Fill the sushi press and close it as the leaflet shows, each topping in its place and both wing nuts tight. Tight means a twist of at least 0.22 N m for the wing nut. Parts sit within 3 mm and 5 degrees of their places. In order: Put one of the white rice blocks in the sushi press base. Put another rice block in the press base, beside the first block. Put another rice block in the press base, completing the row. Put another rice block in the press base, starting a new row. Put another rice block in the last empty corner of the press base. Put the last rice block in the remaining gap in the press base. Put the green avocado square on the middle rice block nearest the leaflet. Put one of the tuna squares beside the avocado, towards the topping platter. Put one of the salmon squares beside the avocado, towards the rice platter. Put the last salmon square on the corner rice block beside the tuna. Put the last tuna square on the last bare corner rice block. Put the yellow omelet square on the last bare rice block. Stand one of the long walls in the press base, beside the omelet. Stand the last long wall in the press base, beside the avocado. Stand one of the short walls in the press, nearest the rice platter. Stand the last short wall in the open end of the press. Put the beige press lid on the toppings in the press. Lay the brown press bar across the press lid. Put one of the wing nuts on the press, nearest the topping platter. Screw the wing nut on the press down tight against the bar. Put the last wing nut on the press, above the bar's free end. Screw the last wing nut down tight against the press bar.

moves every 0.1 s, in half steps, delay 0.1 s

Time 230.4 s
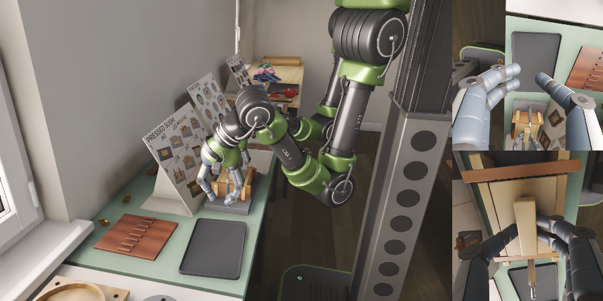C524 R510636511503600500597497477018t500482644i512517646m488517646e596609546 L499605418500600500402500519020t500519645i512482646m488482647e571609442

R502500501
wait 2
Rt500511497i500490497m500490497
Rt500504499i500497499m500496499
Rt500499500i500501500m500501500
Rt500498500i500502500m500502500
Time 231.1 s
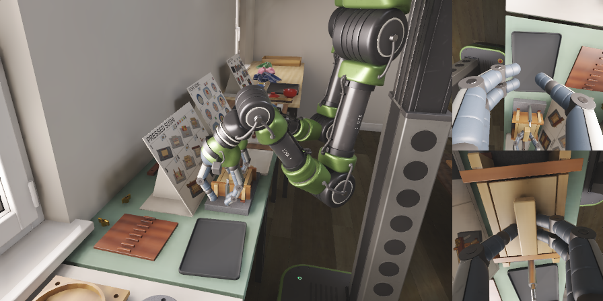C524 R510636511503600500597497477020t500481645i512518646m488518646e596609546 L499605418500600500402500519020t500519645i512482646m488482647e571609442

Rt500497500i500503500m500503500
Rt500496500i500504500m500504500
Rt500491500i500509500m500509500
Rt500493500
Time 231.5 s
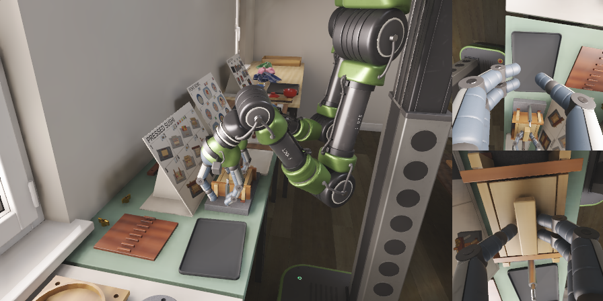C524 R510636511503600500597497477030t500475645i512523646m488523646e596609546 L499605418500600500402500519020t500519645i512482646m488482647e571609442

hold
Rt500498500
hold
Rm500501500
R504496500
R504478500
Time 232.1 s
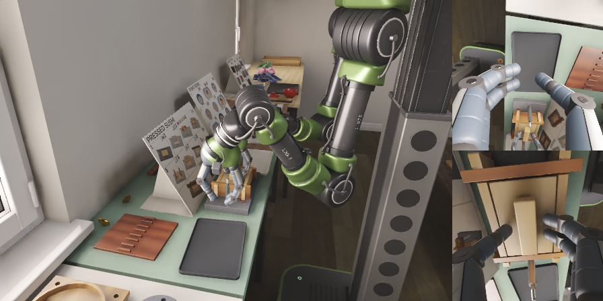C524 R510636511503600500597497477041t500470645i512529646m488529646e596609546 L499605418500600500402500519020t500519645i512482646m488482647e571609442

R503456502
R501428505497506501500
R502410520496514500500
R504406563492528498500
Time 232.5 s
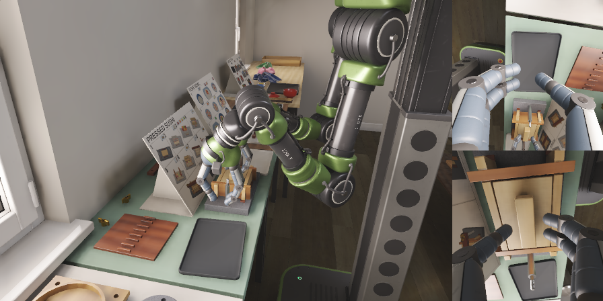C524 R510629511503600499597497476041t500470645i512529646m488529646e594608545 L499605418500600500402500519020t500519645i512482646m488482647e571609442

R506416609489540498500
R509448653487548499500
R511482678484552500500
R513512686486552501500
